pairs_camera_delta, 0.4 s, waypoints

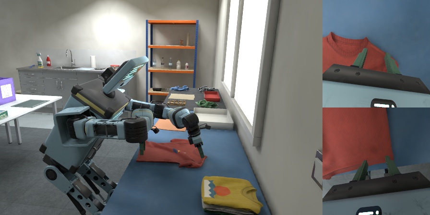R -108 248 1381, -1 96 26, -9 26 -96, 51. L 228 260 1362, 33 91 26, 1 27 -96, 50. Base. Camera 662, 2 -96 -27

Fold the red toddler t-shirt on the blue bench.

R: position x=-12 y=+33 z=+12 rotation rx=+0.1 ry=-0.1 rz=+0.0 grip=-3 | L: position x=+0 y=+30 z=+10 rotation rx=-0.1 ry=+0.0 rz=+0.0 grip=-3 | base forward=+0 left=+0 turn_left=+0.0
